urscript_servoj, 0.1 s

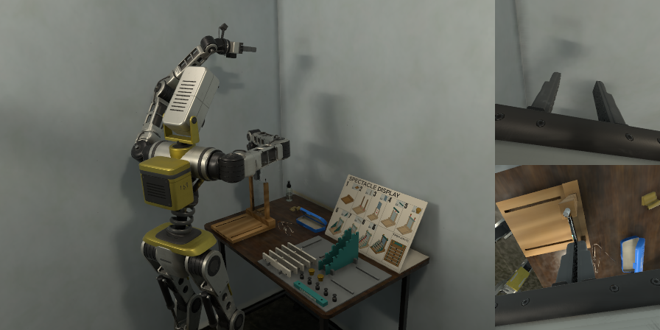R joints 88 10 -93 67 90 -87 -10, 519 -22 242, 0 0 -100, 92 -39 0, 3. L joints 136 12 -74 60 -105 64 36, 539 -8 848, 90 -39 -17, -39 -92 0, 48. Torso joints 454. Base. Camera -1162 -1115 1018, 78 53 -33, 55 -84 -6
servoj([1.5419, 0.1716, -1.6167, 1.1734, 1.5624, -1.5103, -0.1689]) # right
rq_move(248) # right
servoj([2.3657, 0.2059, -1.2930, 1.0426, -1.8328, 1.1231, 0.6370]) # left
rq_move(143) # left
set_torso([0.454])
set_base([0.000, 0.000, 0.0000])

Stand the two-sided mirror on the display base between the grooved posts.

servoj([1.5362, 0.1711, -1.6185, 1.1714, 1.5583, -1.5055, -0.1701]) # right
rq_move(255) # right
